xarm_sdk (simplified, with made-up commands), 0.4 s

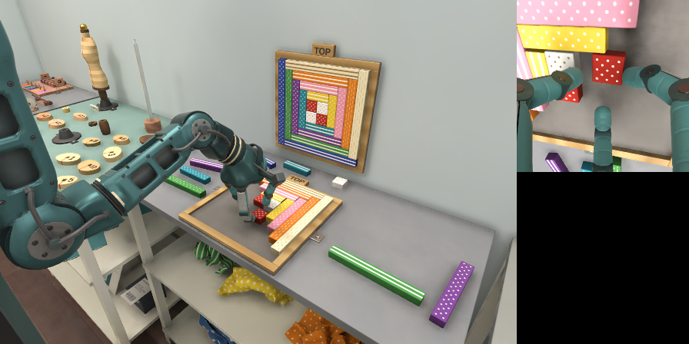R 410 126 34, 18 10 -98, -98 4 -18, 43, tips 0 -30 152, 26 15 153, -25 15 152. Base. Camera 216 -421 472, 31 80 -52, 93 -38 -3
arm.set_servo_cartesian([409.9, 125.8, 33.8, -169.5, 5.9, -91.2])
arm.set_gripper_position(249)
arm.move_thumb(0.0, -30.2, 152.4)
arm.move_index(26.3, 15.2, 152.5)
arm.move_middle(-25.4, 14.7, 152.1)
base.move(0.0, 0.0, 0.0)

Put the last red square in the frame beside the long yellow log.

arm.set_servo_cartesian([429.5, 135.2, 33.5, -169.5, 5.9, -91.2])
arm.set_gripper_position(246)
arm.move_thumb(0.0, -30.9, 152.4)
arm.move_index(25.9, 15.4, 152.5)
arm.move_middle(-25.7, 14.9, 152.1)
base.move(0.1, 0.0, 0.0)
